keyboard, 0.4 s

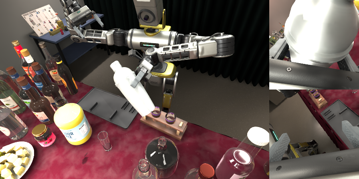R -250 330 823, 59 58 -56, -77 20 -60, 110. L -60 442 481, -51 17 -84, -43 80 42, 85. Base. Camera 694, -6 68 73, 100 9 0

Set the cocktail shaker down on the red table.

R> d3 f2 s7 x40 L> d5 f31 s38 i20 q3 j19 x10
